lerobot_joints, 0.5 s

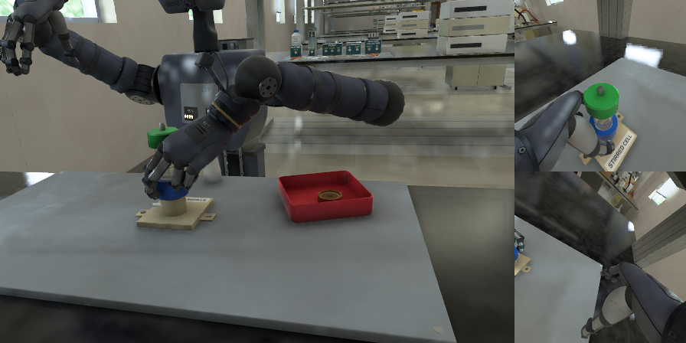R joints 126 27 -83 91 -91 97 -115, 517 -71 262, 0 0 -100, 100 0 0, 96, tips 15 -12 123, 21 106 124, 4 106 125, -13 107 122, -28 104 102. L joints 84 61 -69 98 104 -61 26, 561 207 68, -17 -49 -85, -95 32 1, 63, tips 15 -8 125, 24 -85 125, 6 -85 125, -10 -40 66, -21 -40 59. Torso joints 661. Camera 1058 588 301, -86 -38 -35, -39 92 -6
{"right_j1.pos": 125.9, "right_j2.pos": 26.8, "right_j3.pos": -82.9, "right_j4.pos": 91.4, "right_j5.pos": -90.8, "right_j6.pos": 96.6, "right_j7.pos": -115.5, "right_grip.pos": 100, "right_thumb_x.pos": 14.9, "right_thumb_y.pos": -12.0, "right_thumb_z.pos": 123.1, "right_index_x.pos": 21.1, "right_index_y.pos": 105.6, "right_index_z.pos": 124.2, "right_middle_x.pos": 3.9, "right_middle_y.pos": 106.3, "right_middle_z.pos": 125.3, "right_ring_x.pos": -12.6, "right_ring_y.pos": 106.7, "right_ring_z.pos": 121.6, "right_little_x.pos": -28.2, "right_little_y.pos": 104.3, "right_little_z.pos": 102.2, "left_j1.pos": 83.7, "left_j2.pos": 61.2, "left_j3.pos": -69.4, "left_j4.pos": 97.5, "left_j5.pos": 103.8, "left_j6.pos": -61.0, "left_j7.pos": 25.7, "left_grip.pos": 65, "left_thumb_x.pos": 14.8, "left_thumb_y.pos": -7.8, "left_thumb_z.pos": 124.7, "left_index_x.pos": 23.9, "left_index_y.pos": -85.5, "left_index_z.pos": 125.5, "left_middle_x.pos": 5.8, "left_middle_y.pos": -85.2, "left_middle_z.pos": 125.3, "left_ring_x.pos": -9.7, "left_ring_y.pos": -40.4, "left_ring_z.pos": 66.0, "left_little_x.pos": -21.1, "left_little_y.pos": -39.6, "left_little_z.pos": 58.7, "t1.pos": 660.8}

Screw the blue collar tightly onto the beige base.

{"right_j1.pos": 125.7, "right_j2.pos": 27.0, "right_j3.pos": -83.0, "right_j4.pos": 91.7, "right_j5.pos": -90.9, "right_j6.pos": 96.4, "right_j7.pos": -115.3, "right_grip.pos": 100, "right_thumb_x.pos": 14.9, "right_thumb_y.pos": -12.0, "right_thumb_z.pos": 123.1, "right_index_x.pos": 21.1, "right_index_y.pos": 105.6, "right_index_z.pos": 124.2, "right_middle_x.pos": 3.9, "right_middle_y.pos": 106.3, "right_middle_z.pos": 125.3, "right_ring_x.pos": -12.6, "right_ring_y.pos": 106.7, "right_ring_z.pos": 121.6, "right_little_x.pos": -28.2, "right_little_y.pos": 104.3, "right_little_z.pos": 102.2, "left_j1.pos": 88.6, "left_j2.pos": 62.7, "left_j3.pos": -75.2, "left_j4.pos": 120.3, "left_j5.pos": 60.5, "left_j6.pos": -71.1, "left_j7.pos": 97.4, "left_grip.pos": 51, "left_thumb_x.pos": 14.8, "left_thumb_y.pos": -15.8, "left_thumb_z.pos": 124.7, "left_index_x.pos": 23.9, "left_index_y.pos": -80.5, "left_index_z.pos": 125.5, "left_middle_x.pos": 5.8, "left_middle_y.pos": -80.2, "left_middle_z.pos": 125.3, "left_ring_x.pos": -9.7, "left_ring_y.pos": -40.4, "left_ring_z.pos": 66.0, "left_little_x.pos": -21.1, "left_little_y.pos": -39.1, "left_little_z.pos": 59.2, "t1.pos": 662.1}
